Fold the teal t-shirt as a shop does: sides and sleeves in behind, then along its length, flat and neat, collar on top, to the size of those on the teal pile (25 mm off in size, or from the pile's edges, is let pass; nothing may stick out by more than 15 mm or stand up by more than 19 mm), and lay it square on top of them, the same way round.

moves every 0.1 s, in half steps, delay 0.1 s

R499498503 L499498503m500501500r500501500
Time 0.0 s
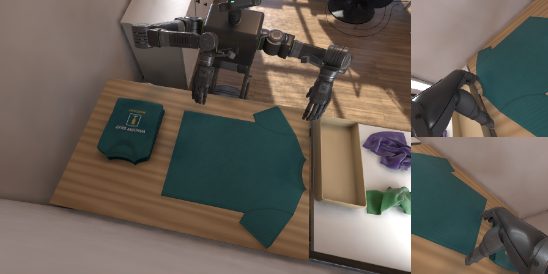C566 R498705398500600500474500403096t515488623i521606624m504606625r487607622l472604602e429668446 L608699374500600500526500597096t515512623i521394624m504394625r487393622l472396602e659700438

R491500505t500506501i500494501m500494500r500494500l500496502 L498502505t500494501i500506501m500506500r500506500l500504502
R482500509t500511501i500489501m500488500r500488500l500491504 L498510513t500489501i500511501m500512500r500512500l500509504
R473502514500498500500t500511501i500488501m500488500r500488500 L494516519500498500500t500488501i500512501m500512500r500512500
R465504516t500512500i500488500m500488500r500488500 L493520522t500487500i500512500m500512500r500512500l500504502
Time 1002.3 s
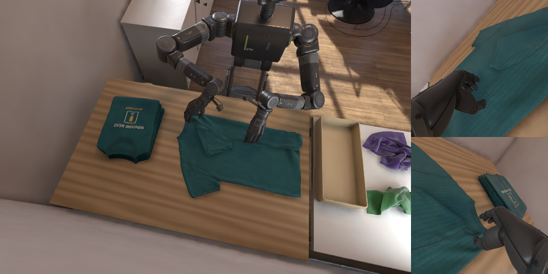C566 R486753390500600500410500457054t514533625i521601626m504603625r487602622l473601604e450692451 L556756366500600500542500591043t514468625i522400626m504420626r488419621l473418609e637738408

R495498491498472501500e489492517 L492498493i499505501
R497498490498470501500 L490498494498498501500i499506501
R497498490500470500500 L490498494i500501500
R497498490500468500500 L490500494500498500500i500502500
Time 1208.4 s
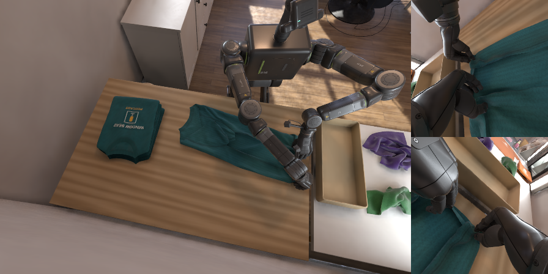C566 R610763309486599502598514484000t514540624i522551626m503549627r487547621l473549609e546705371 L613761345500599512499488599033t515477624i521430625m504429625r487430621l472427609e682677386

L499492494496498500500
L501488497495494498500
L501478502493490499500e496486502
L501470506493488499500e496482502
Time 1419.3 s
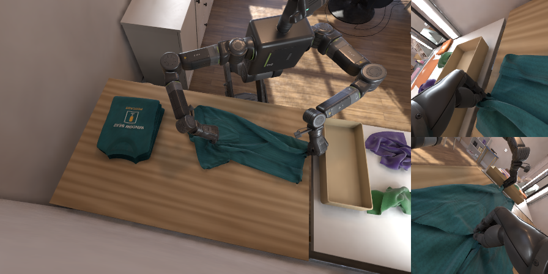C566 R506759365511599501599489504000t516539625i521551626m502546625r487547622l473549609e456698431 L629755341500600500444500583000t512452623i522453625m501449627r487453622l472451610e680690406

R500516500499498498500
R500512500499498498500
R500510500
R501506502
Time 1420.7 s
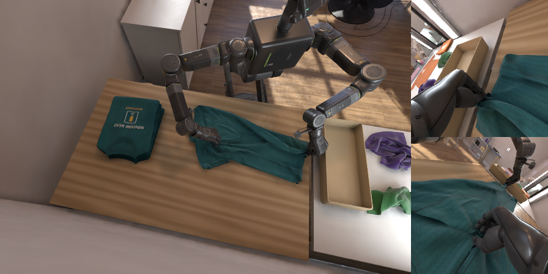C566 R505763364509600501599491506025t515528624i521568626m504567625r487568622l471571610e457699430 L629755341500600500444500583000t512452623i522453625m501449627r487453622l472451610e679690406

R496500502500500504500t500488500i500503499m501509499r501508499
R495500503t500490501i500498501r500502501
R495500503499500503500t500505501i500499501m499501501r499497501
R494500501t501520497i500495499m499495500
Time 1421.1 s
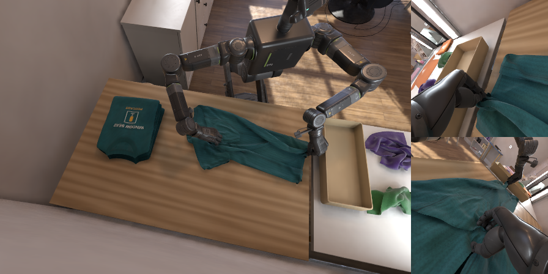C566 R504764364507600501600493506044t515518624i521574625m505579624r488575621l472574609e457698430 L629755341500600500444500583000t512452623i522453625m501449627r487453622l472451610e680690406

R494500501t503532491i500489497m499491499
R495500503t503532489i500487497m500490498
R496498502t502515495i500492499m500493499r500497500l500498500
R496498502t500498502i500499500m500496500r500495500l500496500
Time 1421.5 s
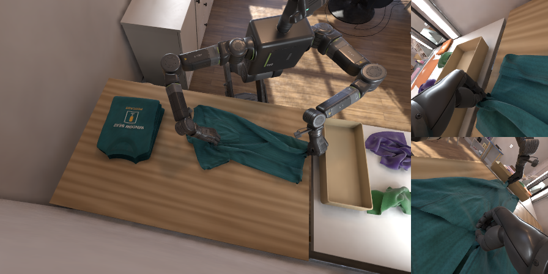C566 R503764364506600501600494506002t517550616i521563623m504570623r487573621l472574609e457698430 L629755341500600500444500583000t512452623i522453625m501449627r487453622l472451610e679690406

Rt499491505i500501501m500498501r500494500l500495500
Rt499490505i500502501r500495500l500495500
Rt499491504i500503501m500500501r500496500
Rt499493503i500503501
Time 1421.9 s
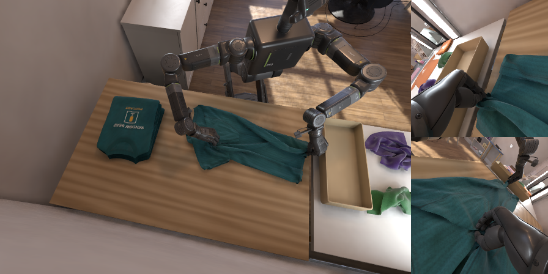C566 R502764364506600501600494506011t516541621i521565624m504568624r487567622l472568609e457698430 L629755341500600500444500583000t512452623i522453625m501449627r487453622l472451610e680690406

Rt499494503i500503501r500498500l500499500
R501498502t499495502
Rt500496501r500498500l500498500
Rt500496501
R501498502t500496501
R501492502
R501484502t500497501
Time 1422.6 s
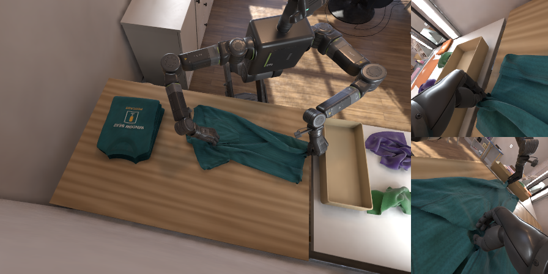C566 R502764364506600501600494506018t515535623i521568625m504568625r487565622l472566609e457698430 L629755341500600500444500583000t512452623i522453625m501449627r487453622l472451610e680690406

R501478502i500501500
R502474504
R502472504
R501472502t500493500r500505500l501505500
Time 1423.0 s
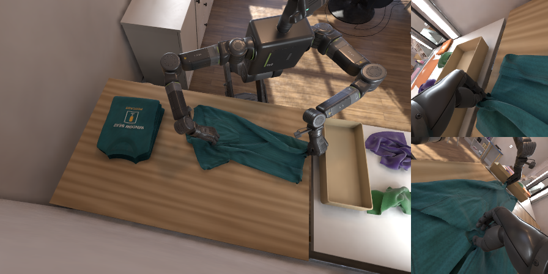C566 R502759364506600501600494506021t515533624i521569625m504569625r487564622l472566609e456698431 L629755341500600500444500583000t512452623i522453625m501449627r487453622l472451610e680690406

R501476502t500489500i500503500m500504500r500509500l501509500
R501480502l500508500
Rr500504500
hold
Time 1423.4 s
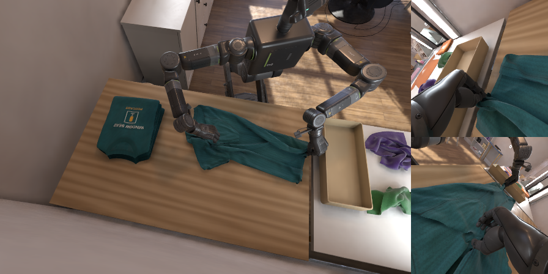C566 R502755364506600501600494506033t515523624i521571625m504571625r487572622l473573609e456697432 L629755341500600500444500583000t512452623i522453625m501449627r487453622l472451610e680690406

hold
hold
R505498504t500506500i500496500m500496500r500495500l500494500
R508500507501500502500
R510502511499502503500m500496500r500495500l500494500
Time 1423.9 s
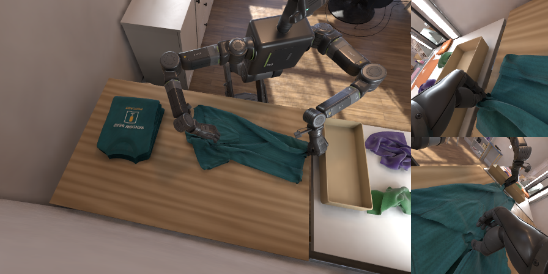C566 R502755364506600501600494506031t515524624i521570625m504570625r487570622l472572609e456697432 L629755341500600500444500583000t512452623i522453625m501449627r487453622l472451610e680690406

R510502511t500504500i500496500m500496500r500496500
R510504511500502500500t500502500m500496500
R509504509501504502500t500500499i500501500m500501500
R506506506t500507499i500498500m500499500
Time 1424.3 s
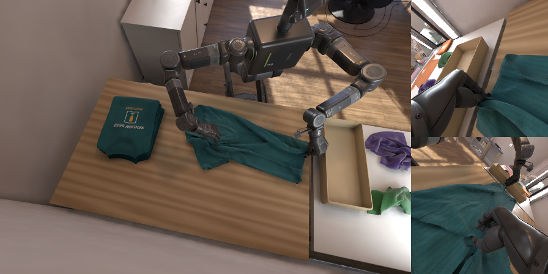C566 R504756366505600501600495505022t515529624i521566625m504566625r487565622l472568609e456697433 L629755341500600500444500583000t512452623i522453625m501449627r487453622l472451610e680690406

R503508505t500501500i500499500m500499500
R502510504t500503500m500499500
R502510504t501510497i500494498m500496499
R501510502t501500500i501500500m500501500
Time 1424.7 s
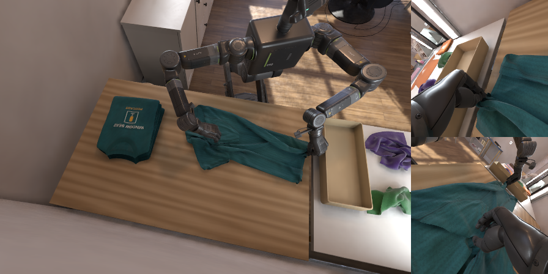C566 R505759366504600501600496503018t515532624i521565625m504565625r487565622l472568609e456697433 L629755341500600500444500583000t512452623i522453625m501449627r487453622l472451610e680690406

R501510502t500504499i500498500m500499500
R501510502t499492502i500502501m500501501
R502510504i500501501
R501508502
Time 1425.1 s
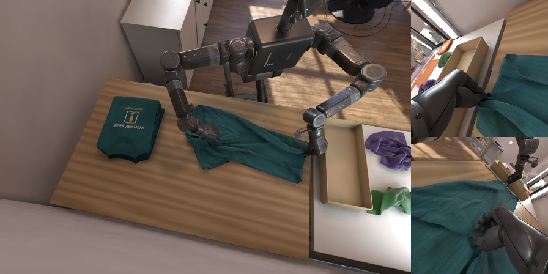C566 R505761366504600501600496503016t515533623i521563625m504565625r487565622l472568609e456697433 L629755341500600500444500583000t512452623i522453625m501449627r487453622l472451610e680690406

R503506501
hold
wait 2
R504498503t500505500i500494500m500495500r500495500l500495500
R505498502
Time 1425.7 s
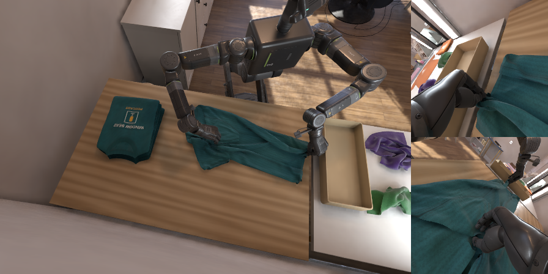C566 R505763366504600501600496503020t515530624i521564626m504565625r487565622l472568609e456698432 L629755341500600500444500583000t512452623i522453625m501449627r487453622l472451610e680690406

R507498501i500494500m500495500r500495500l501495500
R507496501t500504500i500494500m500495500r500495500l501495500
R507496501t500504500i500494500m500495500r500495500l500495500
R507498501t500504500i500493499m500495500r500494500l500495500
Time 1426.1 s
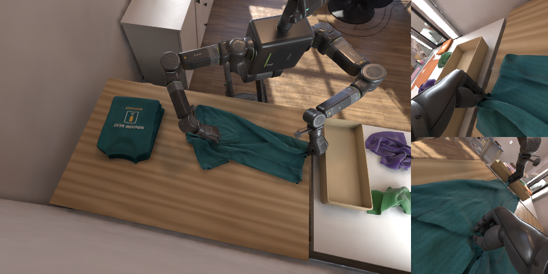C566 R506763366504600501600496503008t515535624i521557626m504559625r487559622l473561609e456698432 L629755341500600500444500583000t512452623i522453625m501449627r487453622l472451610e680690406

R507498501t500504500i500493499m500495500r500494500l500495500
R507498501t500504500i500494499m500495500r500494500l500495500
Rt500505500m500494500r500494500l500495500
Rt500507500m500494500r500495500l500495500
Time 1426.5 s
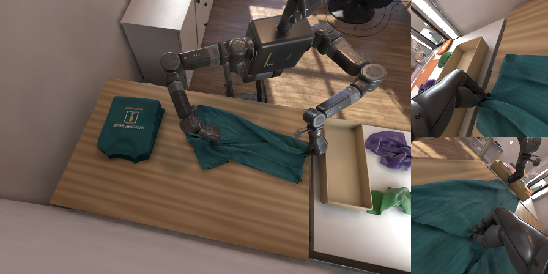C566 R507763366504600501600496504000t515537625i522551626m504552626r487551622l472554609e456698431 L629755341500600500444500583000t512452623i522453625m501449627r487453622l472451610e680690406

Rt501510498i499494498m500498499l500496500
Rt503524490i498486494m501494496
Rt505537481i497479490m501489493
Rt506540478i496477488m501487493
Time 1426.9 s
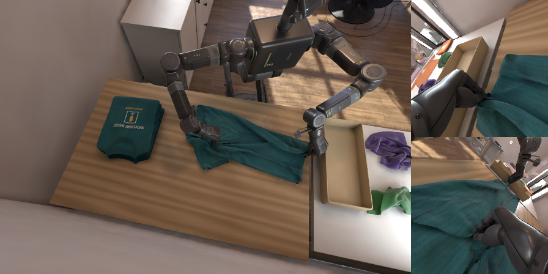C566 R507763366504600501600496504000t513539626i522550626m504551626r487548622l472550609e456698431 L629755341500600500444500583000t512452623i522453625m501449627r487453622l472451610e680690406

Ri496479489
Rt507537480m502488494
hold
hold
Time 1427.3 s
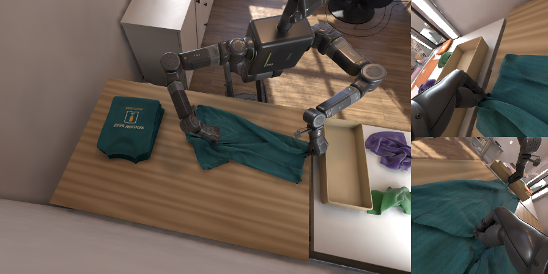C566 R507763366504600501600496503000t513543624i521548625m505551626r487547622l472549609e456698431 L629755341500600500444500583000t512452623i522453625m501449627r487453622l472451610e680690406

hold
R501492502
R502486504
R503480505
R503478505
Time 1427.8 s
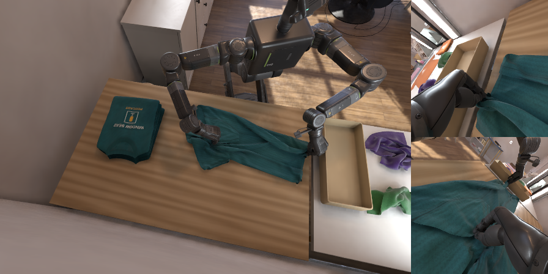C566 R507762366504600501600496503000t513543624i522548625m506552627r487547622l472549609e456698431 L629755341500600500444500583000t512452623i522453625m501449627r487453622l472451610e680690406

R501478506
R502478508
R504480507
R503484505
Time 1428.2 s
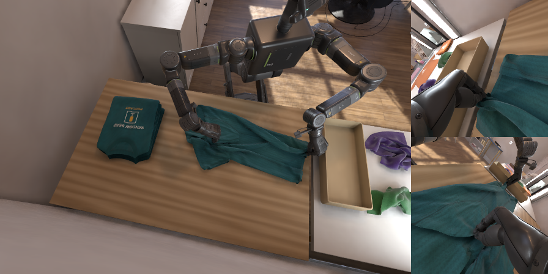C566 R507758367504600501600496503000t513543624i522548625m506552627r487547622l472549609e456697433 L629755341500600500444500583000t512452623i522453625m501449627r487453622l472451610e680690406

R501490502
hold
hold
hold
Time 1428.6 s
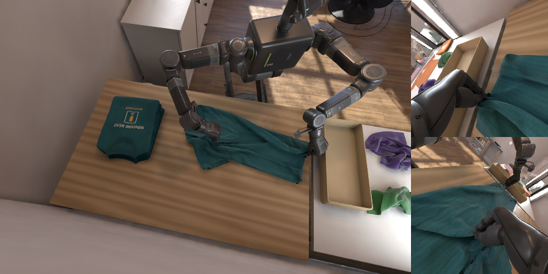C566 R508756367504600501600496503000t513543624i522548625m506552627r487547622l472549609e456697433 L629755341500600500444500583000t512452623i522453625m501449627r487453622l472451610e680690406

R503498501 L503498501
R505498497 L507498501 B499500498
R509496491 L511498499500498500500 B497501496
R511496487498498501500 L513498500 B496502493
R514496484498496501500 L518496500498496501500 B495502491
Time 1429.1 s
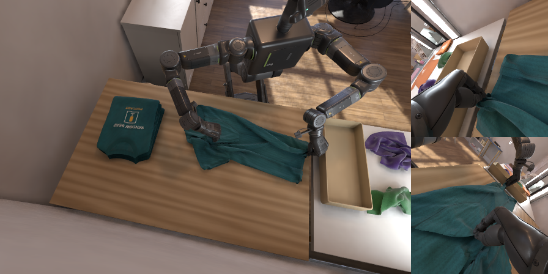C566 R508756367504600501600496503000t513543624i522548625m506552627r487547622l472549609e456697433 L629755340500600500445500583000t512452623i522453625m501449627r487453622l472451610e680690406

R518496479500494500500 L521498498498494501500 B494502488
R521498471500494500500 L524498494500494500500 B493503486
R522498468500494500500 L527498495500494500500 B493504485
R525496466500494500500e516504453 L531498495500494500500 B492504483
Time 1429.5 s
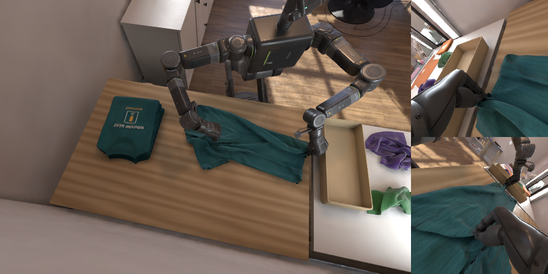C566 R508756367504600501600496503000t513543624i522548625m506552627r487547622l472549609e457699434 L629755341500600500444500583000t512452623i522453625m501449627r487453622l472451610e679690407

R530496462498492501500 L535498493500492500500 B491504482
R529496457498492501500 L537498494500492500500 B490504480
R530498459500492500500 L539498493500492500500 B489505479
R533498455500492500500 L539498493500492500500 B488505477
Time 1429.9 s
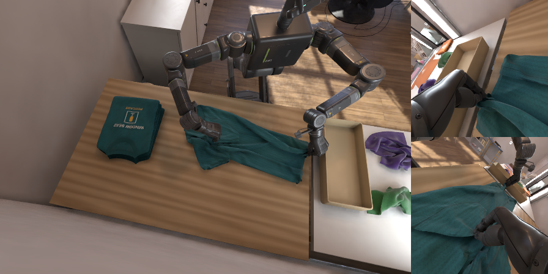C566 R508756366504600501600496503000t513543624i522548625m506552627r487547622l472549609e459700434 L629755340500600500444500583000t512452623i522453625m501449627r487453622l472451610e679691407

R535498454498490501500 L541496492500490500500e513494507 B488505477
R535498450498490501500 L543496491500490500500 B489505477
R535496450500490500500 L543498491500492500500 B489505477
R536496449500490500500e538502439 L543500491500492500500 B488505476
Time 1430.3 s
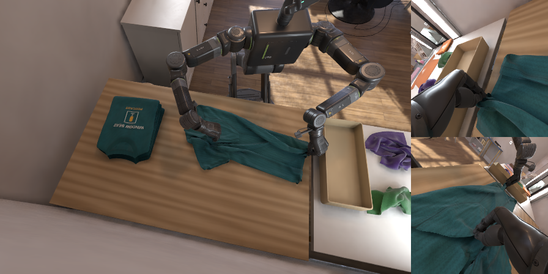C566 R508756367504600501600496503000t513543624i522548625m506552627r487547622l472549609e464703436 L629755341500600500444500583000t512452623i522453625m501449627r487453622l472451610e679690408

R536496452498492501500e537498442 L543498491498490501500 B488505476
R535496454498492501500 L541496492497490499500 B488505477
R533498455498492501500 L541496492499490498500 B489505478
R531498456500492500500 L536498492500492500500 B490505479
